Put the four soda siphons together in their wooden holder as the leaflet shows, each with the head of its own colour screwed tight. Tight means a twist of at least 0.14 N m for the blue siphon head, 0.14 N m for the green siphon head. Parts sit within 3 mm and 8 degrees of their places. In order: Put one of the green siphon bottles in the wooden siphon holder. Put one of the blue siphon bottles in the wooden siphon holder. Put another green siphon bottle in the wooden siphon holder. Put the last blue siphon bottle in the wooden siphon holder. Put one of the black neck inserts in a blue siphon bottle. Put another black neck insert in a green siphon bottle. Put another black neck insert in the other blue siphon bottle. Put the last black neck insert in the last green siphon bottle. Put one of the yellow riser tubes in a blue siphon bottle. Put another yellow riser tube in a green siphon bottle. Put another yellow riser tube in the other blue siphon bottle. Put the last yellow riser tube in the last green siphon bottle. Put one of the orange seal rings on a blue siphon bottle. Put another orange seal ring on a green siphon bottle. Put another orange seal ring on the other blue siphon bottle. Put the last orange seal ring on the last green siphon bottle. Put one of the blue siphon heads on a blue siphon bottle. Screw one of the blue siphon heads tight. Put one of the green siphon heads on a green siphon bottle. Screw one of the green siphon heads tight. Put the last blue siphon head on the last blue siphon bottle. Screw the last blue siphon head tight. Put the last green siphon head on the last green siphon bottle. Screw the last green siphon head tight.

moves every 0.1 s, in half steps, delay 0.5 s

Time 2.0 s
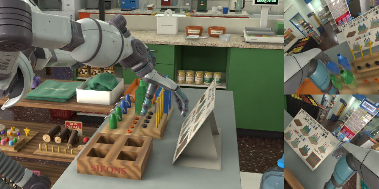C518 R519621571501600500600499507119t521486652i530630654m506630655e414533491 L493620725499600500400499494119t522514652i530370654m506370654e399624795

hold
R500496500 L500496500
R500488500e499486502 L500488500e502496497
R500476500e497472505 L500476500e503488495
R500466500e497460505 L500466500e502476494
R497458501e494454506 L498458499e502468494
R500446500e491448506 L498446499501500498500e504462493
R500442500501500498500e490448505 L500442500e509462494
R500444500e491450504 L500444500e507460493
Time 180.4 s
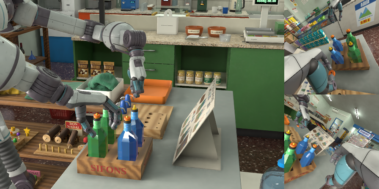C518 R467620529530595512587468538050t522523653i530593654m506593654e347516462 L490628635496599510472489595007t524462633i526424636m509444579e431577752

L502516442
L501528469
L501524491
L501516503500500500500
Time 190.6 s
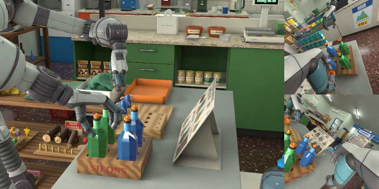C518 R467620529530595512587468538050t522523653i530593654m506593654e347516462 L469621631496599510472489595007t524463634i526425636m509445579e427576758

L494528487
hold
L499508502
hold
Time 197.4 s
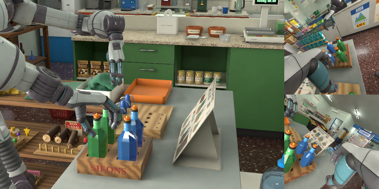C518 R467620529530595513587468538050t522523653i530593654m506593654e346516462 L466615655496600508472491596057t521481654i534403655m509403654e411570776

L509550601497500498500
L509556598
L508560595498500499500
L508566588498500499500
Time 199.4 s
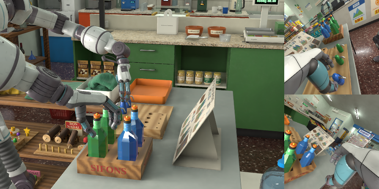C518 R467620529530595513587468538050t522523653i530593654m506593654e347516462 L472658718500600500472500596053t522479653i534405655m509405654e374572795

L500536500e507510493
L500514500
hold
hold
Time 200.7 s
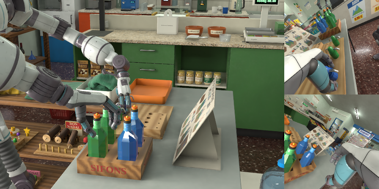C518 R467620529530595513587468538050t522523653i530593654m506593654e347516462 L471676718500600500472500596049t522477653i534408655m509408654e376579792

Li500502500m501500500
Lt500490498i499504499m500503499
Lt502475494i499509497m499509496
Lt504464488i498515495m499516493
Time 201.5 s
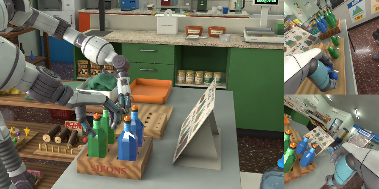C518 R467620529530595513587468538050t522523653i530593654m506593654e347516462 L471676718500600500472500596034t521471653i534418655m509416654e376579792

L503414466t502476493i498512497m500512496
L504412441t503472491i498513496m500513495
L506424423t503469490i498515495m500515494e529484495
L509434411t503467489i498517495m500516494
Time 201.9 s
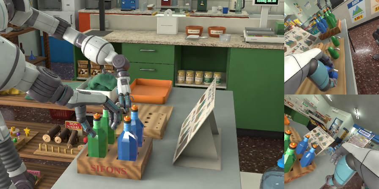C518 R467620529530595513587468538050t522523653i530593654m506593654e347516462 L471675718500600500472500596030t522468653i534418654m509417654e376579792

L511440405
L509446401497498501500t503471491i498514496m499514495
L509446401t502477494i498511497m499511496
L507448400
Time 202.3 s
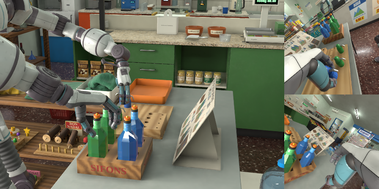C518 R467620529530595513587468538050t522523653i530593654m506593654e347516462 L472659711500600500471500596030t522468653i533418654m508417654e376574794

L508450398e565504465
L508452398500500500500
L509452397
L507454396
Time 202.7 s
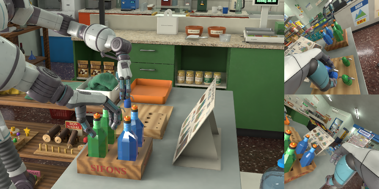C518 R467620529530595512587468538050t522523653i530593654m506593654e347516462 L474646692500600500470500596030t522468653i534418654m509417654e385574790

L509458397498498499500
L509460397
L509460394e573500435
L509460394
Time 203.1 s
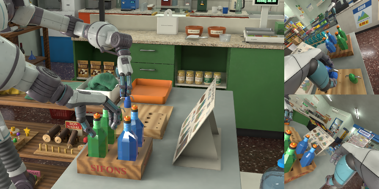C518 R467620529530595512587468538050t522523653i530593654m506593654e347516462 L475635671500600500470500595031t522468653i534418654m508417654e398575783

L509464394t502476493m500512496
L509468394t502477493m500511496
L508466391t502476493m500512496
L510468392501498498500e563492412
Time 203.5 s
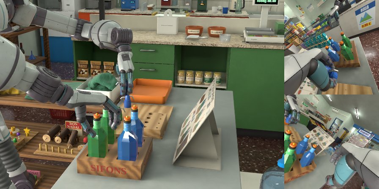C518 R467620529530595512587468538050t522523653i530593654m506593654e347516462 L477626649500600500469500595031t522468653i534418654m508417654e413578771

L508472391t502473492i498514496m500513495e560490410
L510474392498498499500t503469490i498515495m500515494e555490407
L506478390t503467489i498517495m499516494
L509478389
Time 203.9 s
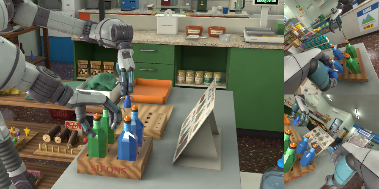C518 R467620529530595512587468538050t522523653i530593654m506593654e347516462 L479619627500600500469500595031t522468653i534418654m508417654e428578755

L509484389
L510500392
L509518404499498497500e523502412
L505540432
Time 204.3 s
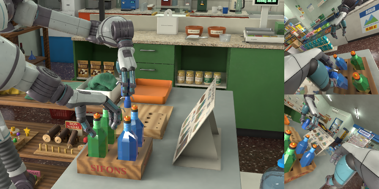C518 R467620529530595512587468538050t522523653i530593654m506593654e347516462 L481613604499600500468500595030t522468653i534418654m509417654e441576736

L503550462
L501546487
L500530500
L502516504t503468489i497516495
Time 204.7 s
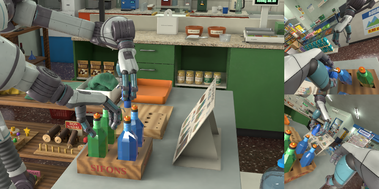C518 R467620529530595512587468538050t522523653i530593654m506593654e347516462 L483610581499600500468500595030t522468653i534418654m508417654e449576715

Lt502475492i498513496m500513495
L500500500t502478494i498511497m500511496
hold
hold
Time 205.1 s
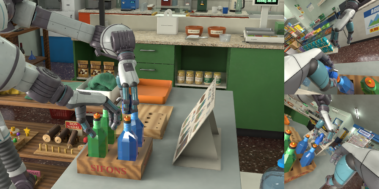C518 R467620529530595513587468538050t522523653i530593654m506593654e347516462 L484619571500600500467500595030t522468653i534418654m508417654e450579706

L498502503
L496504507500502500500
L497508505
L499510502
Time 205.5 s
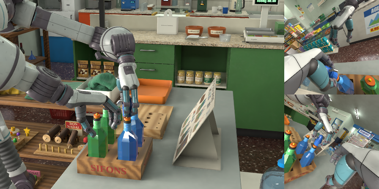C518 R467620529530595513587468538050t522523653i530593654m506593654e347516462 L484621571501600500467501595030t522468653i534418654m508417654e449580706

L500512500
L500512500
L500510500
L500510500
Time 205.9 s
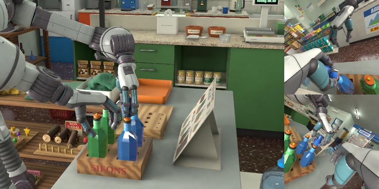C518 R467620529530595513587468538050t522523653i530593654m506593654e347516462 L484621572501600500468501595031t522468653i533418654m508417654e449581707

L500510500
L500512500
L500512500
L500512500
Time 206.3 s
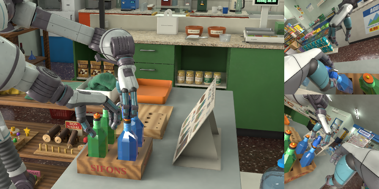C518 R467620529530595513587468538050t522523653i530593654m506593654e347516462 L483624572501600500468501595031t522468653i533418654m508417654e449582707

L500510500
L500510500
L500510500
L500512500
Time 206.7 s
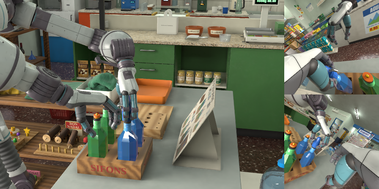C518 R467620529530595513587468538050t522523653i530593654m506593654e347516462 L483626572500600500468501595031t522468653i533418654m508417654e448583707

L500512500t501477494
L500512500
L500500500t501474492i498513496m500512495
Lm500513495
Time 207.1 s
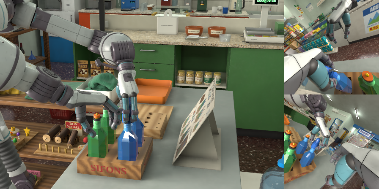C518 R467620529530595513587468538050t522523653i530593654m506593654e347516462 L483628572501600500468501595031t522468653i533418654m508417654e448584707

hold
hold
hold
hold
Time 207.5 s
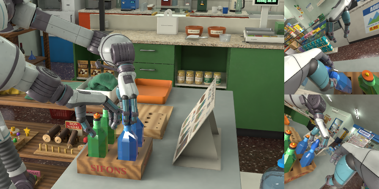C518 R467620529530595513587468538050t522523653i530593654m506593654e347516462 L483630572501600499468501595030t522468653i533418654m508417654e447585707

L500500500500516500500t501477494i499511497m500511496
L499502502500532500500
L501502503500540500500t501476493i499512497m500512496
L502502501500540500500t501472491i498514496m500514495
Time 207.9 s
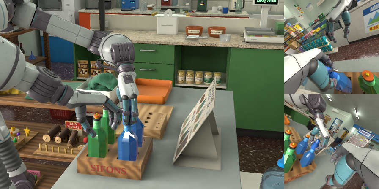C518 R467620529530595513587468538050t522523653i530593654m506593654e347516462 L484630572501600500468501595030t522468653i533418654m508417654e447585707

L502502501500540500500t502469490i498516495m500515494
L502502501499538502500t502467489m500516494
L500502500501524503500i497516495
L500500500502510501500
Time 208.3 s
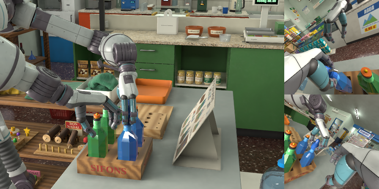C518 R467620529530595513587468538050t522523653i530593654m506593654e347516462 L483630572501600499479501598030t522468653i534418654m508417654e448584707

hold
L500502500500500500500t502470490i498515495m499515494
Lt501480494i499510497m499510496
Lt500493499i499503499m500504499
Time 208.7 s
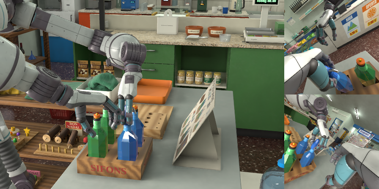C518 R467620529530595512587468538050t522523653i530593654m506593654e347516462 L484630572501600498507501600030t521468653i534418654m509417654e449584704

Lt500501500i500499500m501500500
Lm501499500
Li500499500m500499500
Lt500500499m500499500
Lt500502500i500497500m500497500
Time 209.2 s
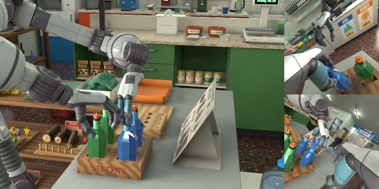C518 R467620529530595513587468538050t522523653i530593654m506593654e347516462 L484630572500600499511501599031t521469653i534418654m509417654e449583702

Lt500506500i500493500m500493500
Lt500509500i500489500m500490500
Lt500507500i500492500m500494500
Lt500503500
hold
L500496500
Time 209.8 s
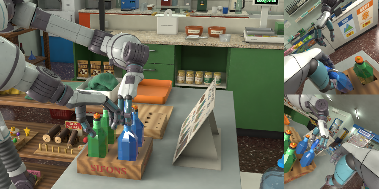C518 R467620529530595513587468538050t522523653i530593654m506593654e347516462 L484630572500600499511501599038t521472653i534414654m509413654e449583702

L500480500
L500460500
L500442500
L499434502502498501500e515460502
L500436500504492500500e516454501
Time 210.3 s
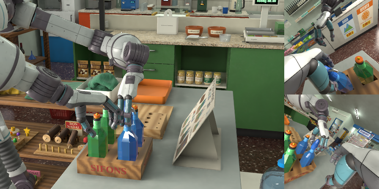C518 R467620529530595513587468538050t522523653i530593654m506593654e347516462 L484630572500600499511501599054t521479653i534405654m509405654e449583702

L501444498509484501500
L494452501512474503500
L489456510515468502500
L478470524516466501500
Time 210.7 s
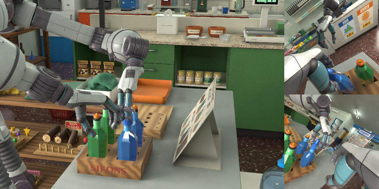C518 R467620529530595513587468538050t522523653i530593654m506593654e347516462 L484623572500600499511501599053t521479653i534405654m509405654e450580703

L467486536516468501500
L465498539515472502500
L471498534511476502500
L479500525508482503500
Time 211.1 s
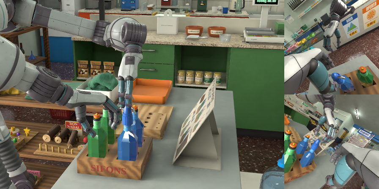C518 R467620529530595513587468538050t522523653i530593654m506593654e347516462 L483611573499600505500495600053t521479653i534405654m509405654e453571702

L486502515506488502500
L494500506
hold
hold
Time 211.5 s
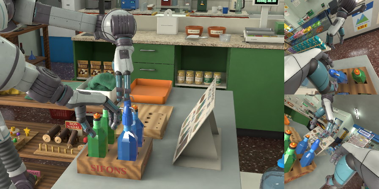C518 R467620529530595513587468538050t522523653i530593654m506593654e347516462 L477607580496599515478484596053t521479653i534405654m509405654e454564707

hold
Lt500483500i496483500m496510501
Lt499480500i495490501m496517495
Lt503467491i496493501m498517494
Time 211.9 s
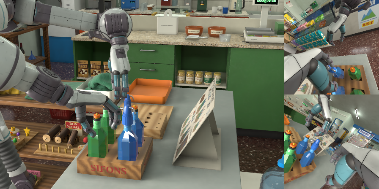C518 R467620529530595513587468538050t522523653i530593654m506593654e347516462 L474607583493598519468480593054t521479653i534405654m509405654e454563709

Lt506466487i499498501m501517493
Lt507468484i500496501m501516492
Lt507471480i500495501m501515491
Lt506475479i500495500m501514490
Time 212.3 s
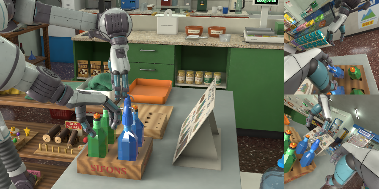C518 R467620529530595513587468538050t522523653i530593654m506593654e347516462 L474607583493598519469480593046t521470653i532395655m507411655e454563709

Lt505480482i500494500m500513489
Lt504485487i500494500m500512489
Lt503488490i500494499m500511488
Lt502492496i500493499m501510488
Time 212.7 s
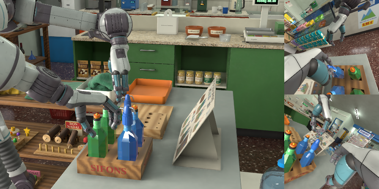C518 R467620529530595513587468538050t522523653i530593654m506593654e347516462 L474607583493598519469480593000t527429638i529390656m507435644e454563709

Lt501494493i500495499m500509487
L500504500t501496491i500496499m500508487
L500520500502500501500t501496493i500498499m500507487e500502500
L497538501502502501500m500504490
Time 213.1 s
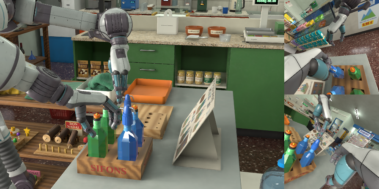C518 R467620529530595513587468538050t522523653i530593654m506593654e347516462 L474607583493598519469480593000t534404617i530381656m507451630e454563709

L496554502t501495493m500501492
L495560508m500499494
L492546528m500498495
L492522550m500498495
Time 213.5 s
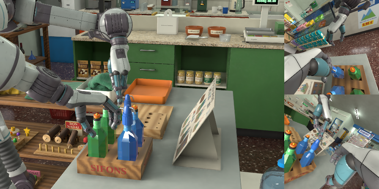C518 R467620529530595513587468538050t522523653i530593654m506593654e347516462 L474607583493598519469480593000t535403618i530372654m507463613e454563709

L506508561m500498495
L528502561m500498495
L551502542i500498499m500498495e493488529
L564502519i500496499m500497496
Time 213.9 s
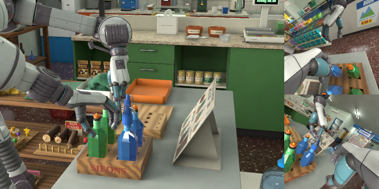C518 R467620529530595513587468538050t522523653i530593654m506593654e347516462 L473618584493598520470479593000t535403618i530372654m507465602e453568710

L564500489i499493497m500497496
L557502463i499492497m500497496
L537500443i499492497m500497496
L512500434i499494497m500497496
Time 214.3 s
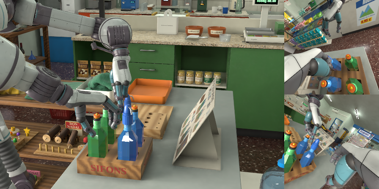C518 R467620530530595513587468538050t522523653i530593654m506593654e347516462 L476620596493598519470480593000t535403618i530372654m507462595e449570720

L479500437t501497495i499501500m500497496
L457500449i500505502m500497496
L440502471i502505502m500496496e503500492
L431504496i502505502m500496497
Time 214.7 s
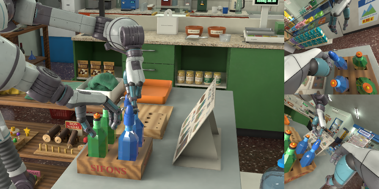C518 R467620529530595512587468538050t522523653i530593654m506593654e347516462 L489620593492598520470479593000t535401616i530366652m507458589e451568716

L438504527i502504501m500497497
L453502548i501505502
L479500563
L505500567t500496494i500502501
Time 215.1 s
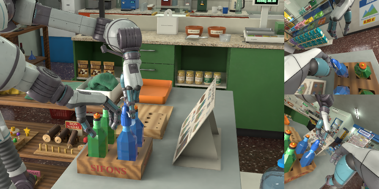C518 R467620529530595513587468538050t522523653i530593654m506593654e347516462 L484620581493598520469479593000t536401615i529368653m507454584e453568705

L533502559i500501500
L554502542
L565500513t500496494i499502500
L565500487t500497495i498508503e511486471
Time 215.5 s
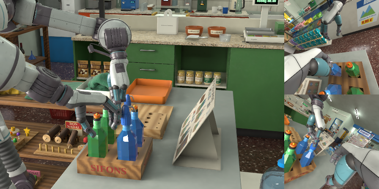C518 R467620529530595513587468538050t522523653i530593654m506593654e347516462 L472621587494598519469480593000t536402616i530370653m507450580e452569712

L552500460i498508502
L535500442i498508502
L504502434i499508502
L479502437i500507502
